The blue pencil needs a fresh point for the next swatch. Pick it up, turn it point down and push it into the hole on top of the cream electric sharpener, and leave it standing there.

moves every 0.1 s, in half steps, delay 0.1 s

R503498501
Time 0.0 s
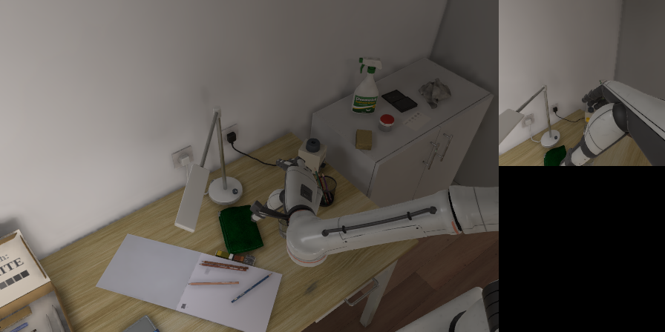C547 R507714433457573553547468582136t521485675i530648677m506649678r482650673l460647646e614636353

Ri499500500m500497500
R502498499i497500500m500473498r500485502l500497502
Ri494500500m501438479r501441491l502469509
Ri493500499m502424446r502417458l509424494
Rm503446439r503430425l510414454
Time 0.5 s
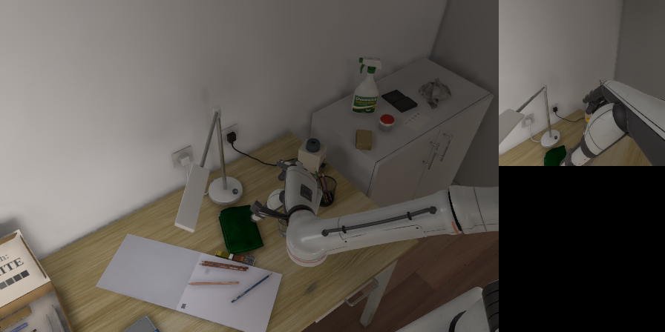C547 R507714433457573553547468582118t521485675i525648677m506600666r483607670l462626654e614636353

Rm502477458r502469435l506446436
Rm501495484l501487452
Rm500498491r501500491l499502479
Ri500501500m500500493r501500497l501502491
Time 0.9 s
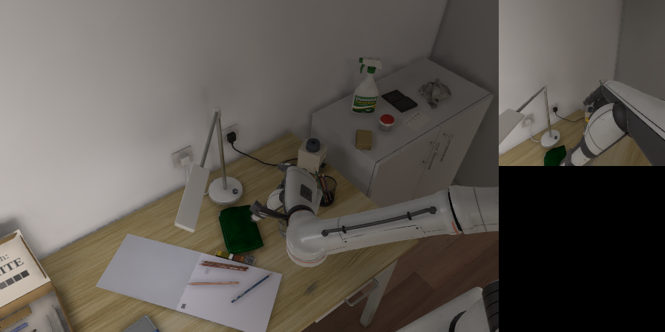C547 R507714433457573553547468582097t521484675i522643678m509562612r485557596l469555591e614636353

R497508495503498501500t500506501i500496500
R487524489508494503500t500511501i500490500
R477542481513490503500t500513501i500488500
R472552476516486501500t500513500i500489500
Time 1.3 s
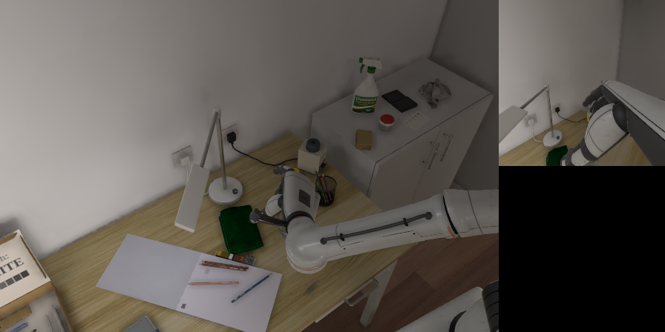C547 R503719431454570555544464582081t522495677i522633678m509562605r486557594l470556585e610637353

R471554474517484502500t499512500i499488500
R474556475515484503500t499512500i499488500
R474558475514484502500t500513500i500489500
R474558475511482499500t500512500i500489495
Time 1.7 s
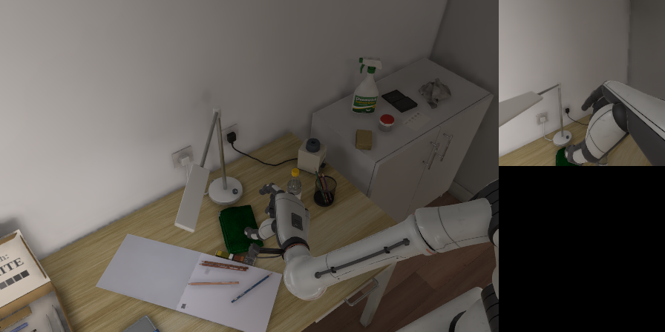C547 R496731425447563558535454582058t521511677i521618678m509562605r486557594l470556585e599641353

R475558477508482498500t501510499i500488488
R476558479507482496500t500509494i501488481
R476558479506482495500t500510486i502489484
R477558478504480494500t501508484i502490491
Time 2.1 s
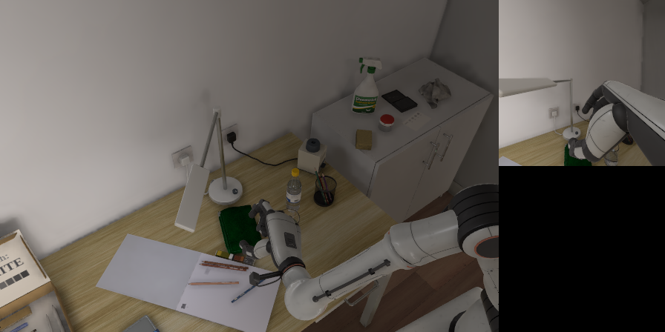C547 R490742421442561555524449582038t522523673i522603662m509562605r486557594l470556585e592644353

R480558479500480491500t500503492i501497497
R481558481498482487500t501505491i500497499
R482556482497482486500t502510494i501498500
R485556483494482485500t500503500i501496499m500500499r500500499
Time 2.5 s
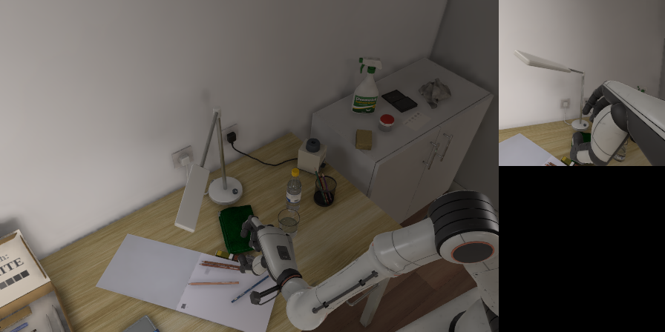C547 R484758416441566546506447585024t523533656i524596656m509562605r486557594l470556585e583650354

R488550486494484483500t500508500i502489496m500500496r500501496l500500497
R489548488493486481500t500500498i499499500m500500501r499500500l500499500
R490544489492486480500m500500502r500500501
R493542490490486480500t501498498i499505502
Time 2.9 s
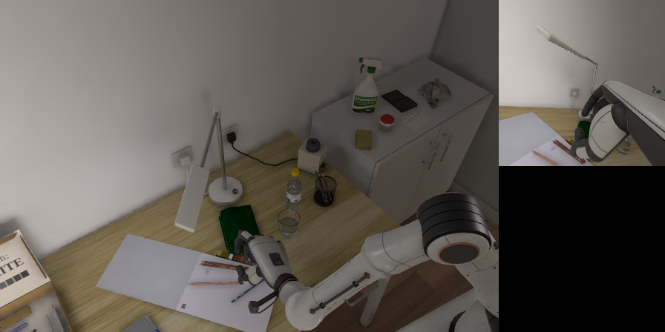C547 R481770412446576536489452587019t523537655i524592656m509562605r486557593l470555584e580652355

R495538491490488480500t501502500
R495536491490488480500
R494536492490488480500
R496538493491490482500
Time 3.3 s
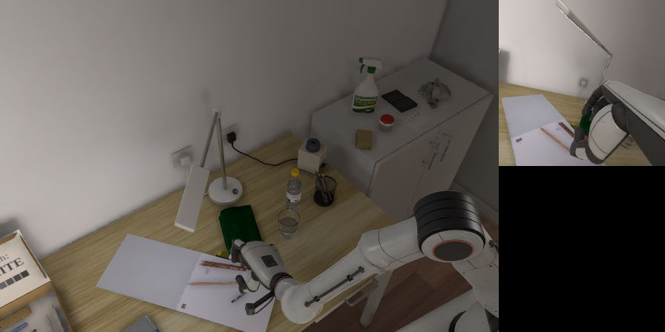C547 R480778410454585526477460589018t524539655i524594656m509562606r486557593l470555584e580653357

R499540494488490481500
R500538496488488481500
R500538496490488480500
R500540496491488482500
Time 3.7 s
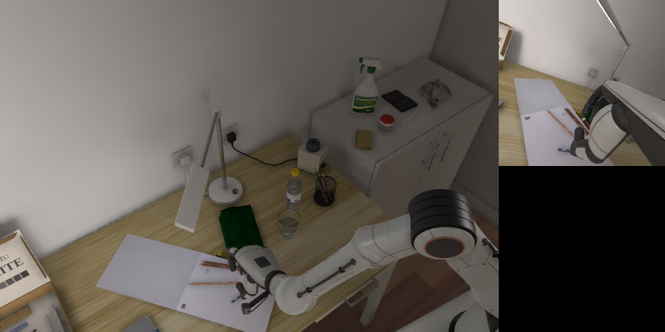C547 R480789409467593515463473589018t524539655i524594656m509562606r486557593l470555584e577655360

R500542496489488483500
R502542499489490483500
R502544499489488483500
R499546498487488484500
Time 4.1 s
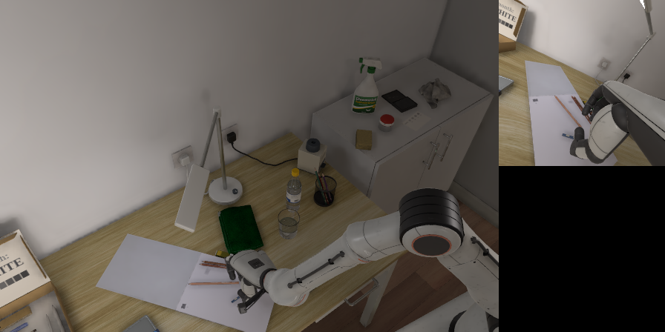C547 R480798408477597506454484587018t524539655i524594656m509562606r486557593l470555584e575658362

R500542500488490486500
R500534500493492490500
R503520501495496494500
R503506501
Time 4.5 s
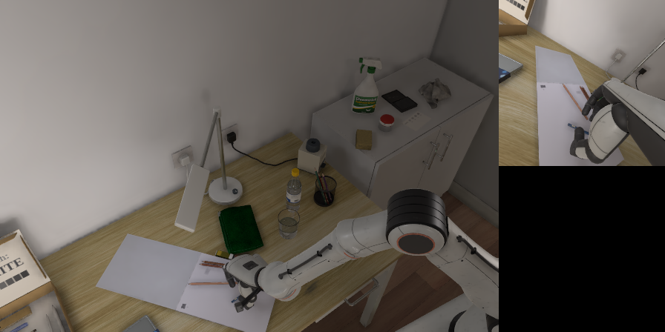C547 R480807407487599498447495585018t524539655i524594656m509562606r486557593l470555584e571662366

hold
R502498499
hold
R502504499t500505499i500495500
R501514502
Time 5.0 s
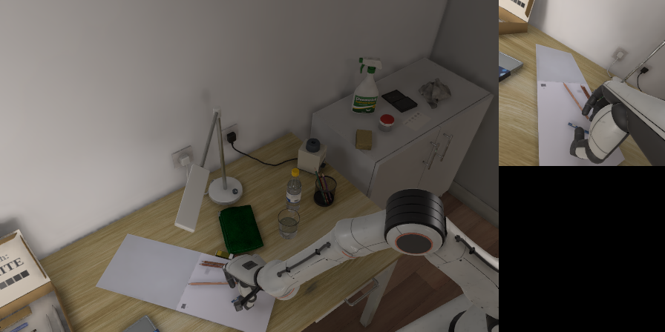C547 R480808407487599497447496585016t524540655i524593656m509562606r486557593l470555584e571663367

R502522504t500504500
R500524504t500502500i500495500
R499524503
R501524502t500502500i500497500
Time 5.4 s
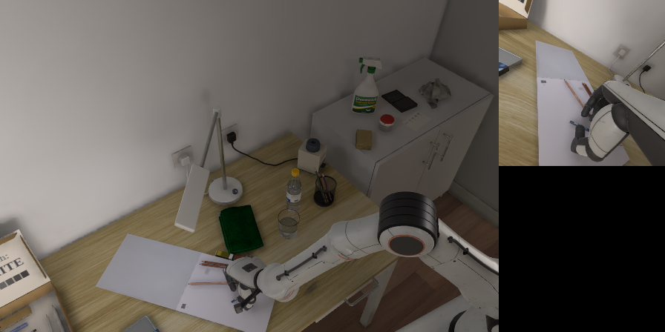C547 R480813408487599497447496585009t524544655i525588657m509562605r486557593l470555584e568666368

R503522501t500498500
R503518501t501502499i501496498m500500498r500500499l501501499
R500514500t500502500i500499500m500501500r500500501l500501500
R502512499t500503499i500497499r499500500
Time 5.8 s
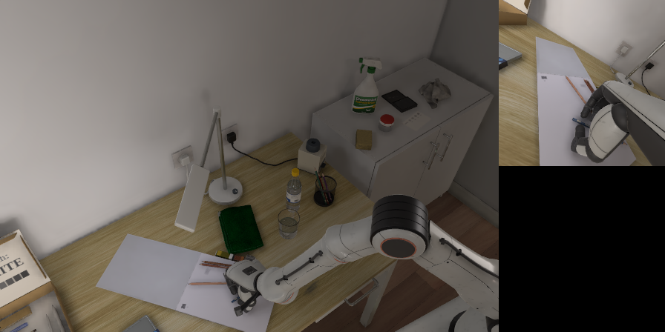C547 R480817408487599497447496585007t525545654i525586656m509561604r486557593l470555584e566670369

R502510499t500505499i500495498m500500497r499501497l500501497
Ri501495498m500500495r500500496l501501496
Rr500500496
Rt500503501i500498500m500500495r500500496l501501497
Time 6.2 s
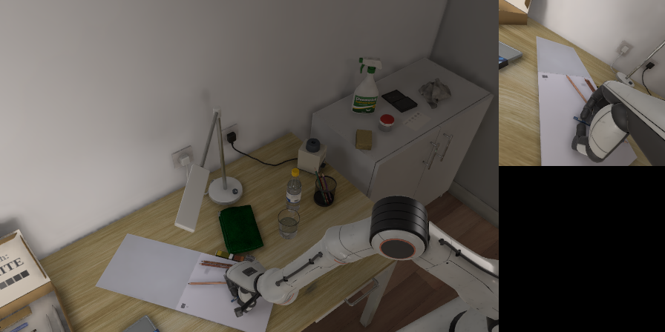C547 R480818408487599497447496585002t524548652i526582654m509562600r486557590l470557581e565670369

Rt501501502i500500501m500500496r500500496l501501497
R501504502t500500502m500500496r500501496l500501497
R501502502m500501497r500501497l500500497
Rt500502501i500499500r500502498
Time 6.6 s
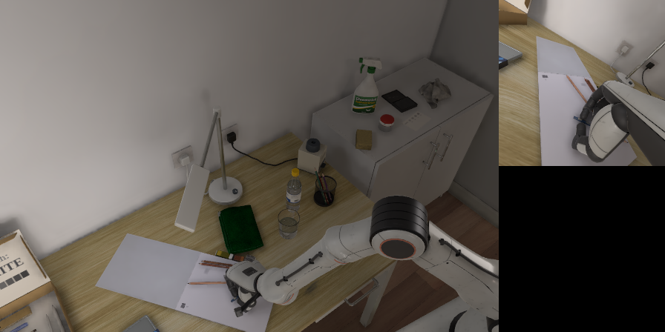C547 R480818408487599496447496585002t524548652i526581655m509562595r486558585l470558577e565670369

Rt500503501m500501498r500502498
Rm500500498r499502498l500501499
Rt500503500i500499500m500500498r499501498l500501498
Ri500499500
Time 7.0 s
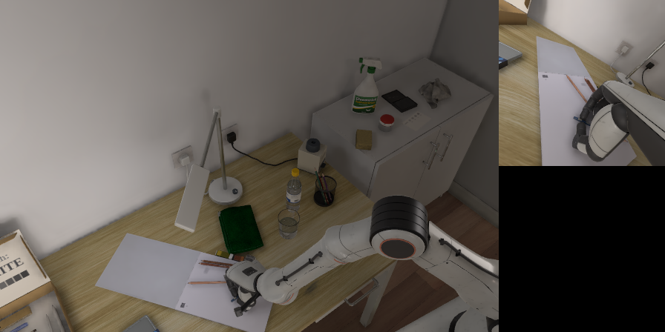C547 R480818408487599497447496585000t524550653i526580655m509563593r486560583l469558575e566670369

hold
Rt500502501i500499500
hold
Rr500501499
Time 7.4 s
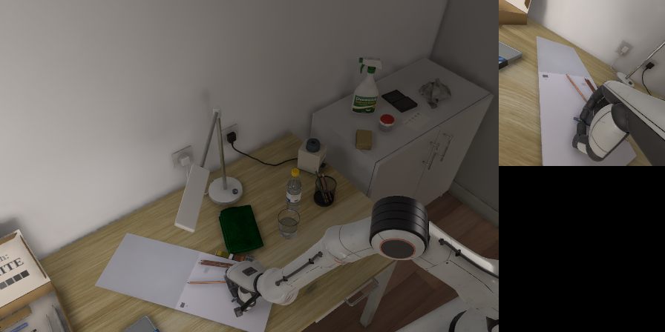C547 R480818408487599497447496585000t524551653i526579655m509563592r485560582l469559574e565670369

Rt500502500i500499500
Rt500502500
Ri500499500
hold
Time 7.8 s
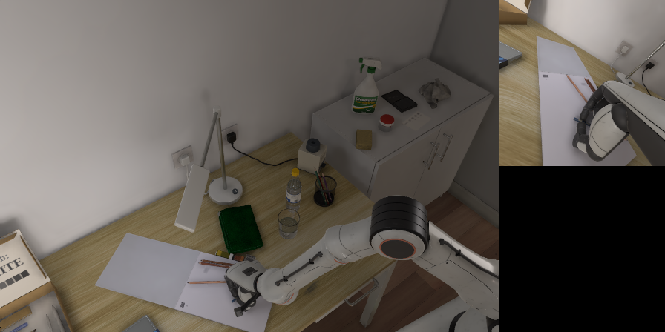C547 R480818408487599497447496585000t525551653i526578655m509563592r486560581l469559574e565670369

Rt500503501i500499500
hold
hold
Ri500499500
Rt500502500
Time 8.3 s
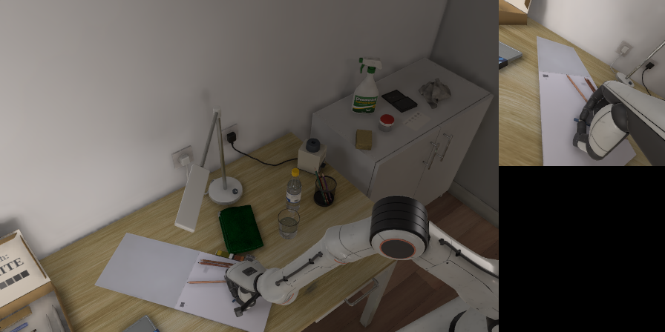C547 R480818408487599497447496585000t525553653i526578655m509563592r486560581l469559574e565670369

Ri500498500
hold
hold
Rt500502500
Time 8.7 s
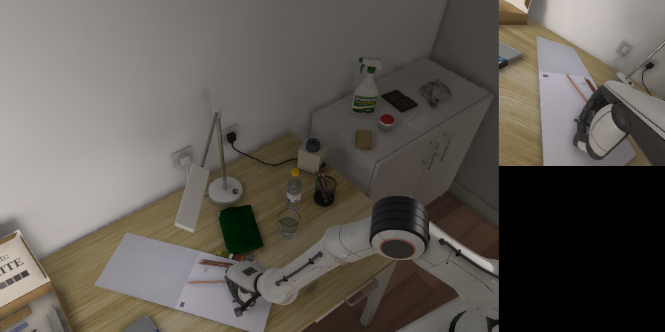C547 R480818408487599497447496585000t525553653i526576655m509563592r486560581l469559574e565670369

hold
hold
R503500501
R503496501
R501492502t500502500
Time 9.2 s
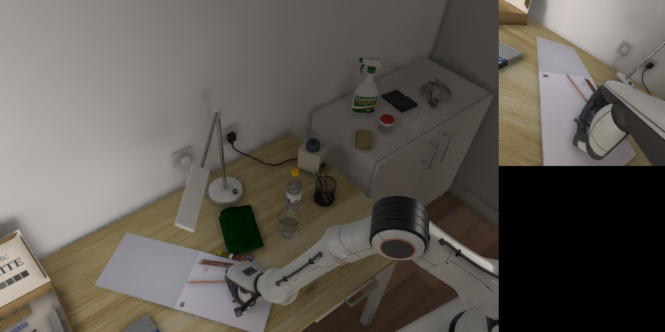C547 R480818408487599497447496585000t525554653i526576655m509563592r486560581l469559574e566670369

R502486499t500502500i500498499
R502482499t500502500
R502480499
R502476499
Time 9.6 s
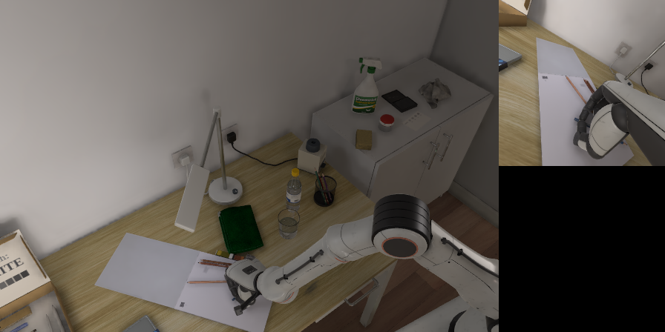C547 R480815408487599497447496585000t525555653i526576656m509563592r486560581l469559574e567668368

R502470499
R502468499
R502468499
R502472499
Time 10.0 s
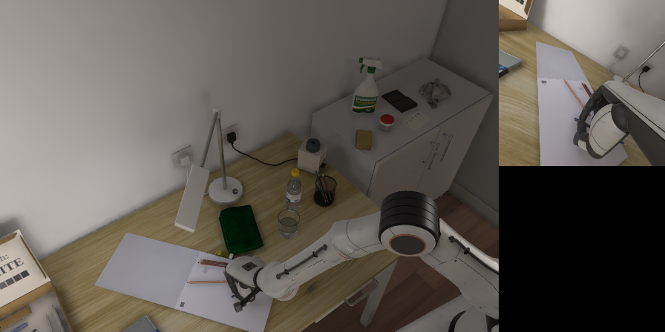C547 R480810408487599497447496585000t525555653i526576656m509563592r486560581l469559574e569665368

R502474499
R503484501
hold
hold
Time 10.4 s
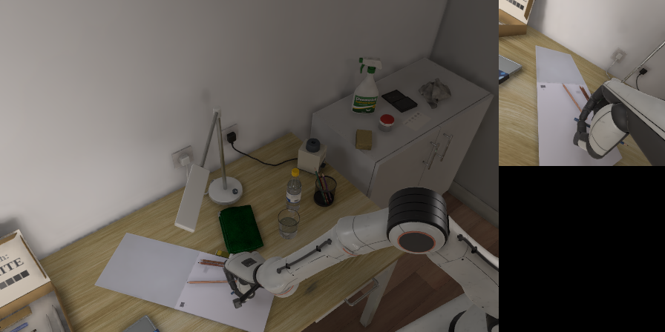C547 R480805408487599497447496585000t525555653i526576656m509563592r486560581l469559574e572662367

R502498499
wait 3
R504496498
hold
hold
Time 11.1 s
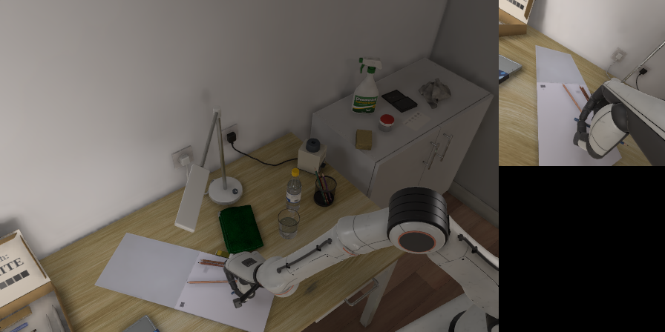C547 R480805408487599497447496585000t525555653i526576656m509563592r486560581l469559574e572662367

R503498501
hold
R504486503499500503500t500503499i500496499m500501499r500500499
R505466504492502506500m500501498l500501499
R509446513485506510500t501504499r500501498
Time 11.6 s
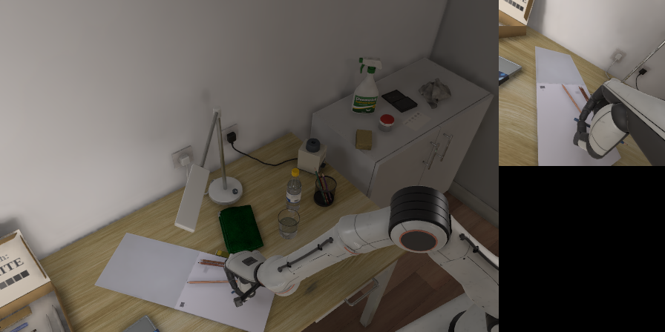C547 R480802409485599495448497585000t525555654i526576656m509564591r486560581l469559574e574660367

R513434525478508514500i501496498
R520430535475510517500m500500499l501500499
R525424548474512520500t500505498i501495498
R527434549476512519500
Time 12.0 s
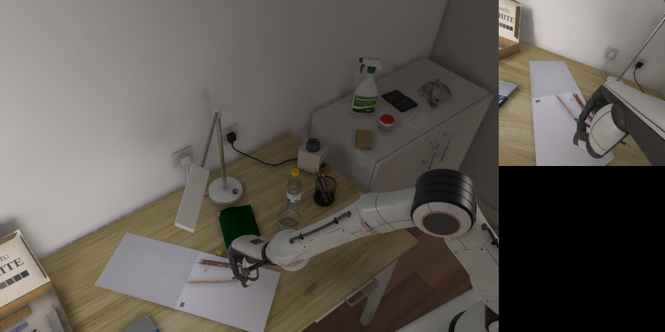C547 R483787415472594480454505589000t525555654i527576656m509564589r486561580l469560572e586651371

R524450542481510516500
R523466531488508511500
R520468530489506510500
R523464536489508513500
